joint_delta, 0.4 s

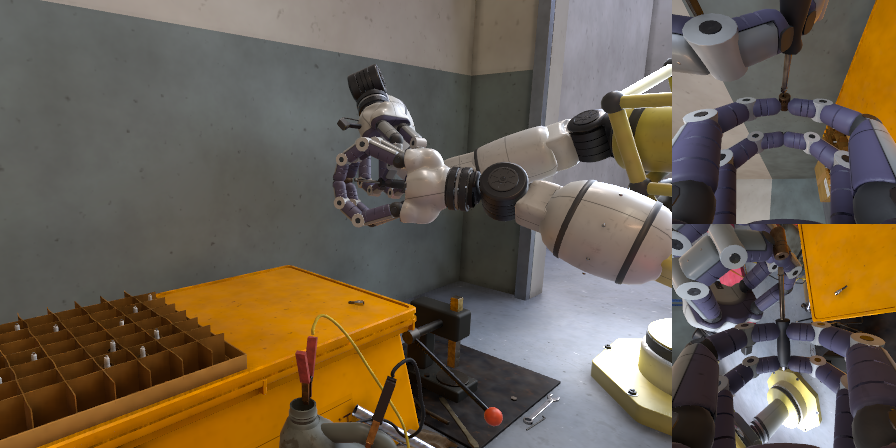R joints 73 55 -20 101 102 -97 134, 777 -412 560, 17 63 -75, -2 -76 -65, 8, tips 30 -17 209, 29 16 209, -29 18 209, -29 -18 209. L joints 83 -4 -65 77 -164 20 -146, 935 -415 584, 54 -84 2, 6 2 -100, 9, tips 30 18 211, 29 -17 211, -29 -10 209, -29 10 209. Torso joints 75. Camera 1464 440 675, -51 -84 -18, -85 52 1

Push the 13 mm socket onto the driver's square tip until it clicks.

R499500500500500501500492t500520489i500464472m500464475r500535479 L490495509502489505504491t500492495i500512493m500510495r500490495
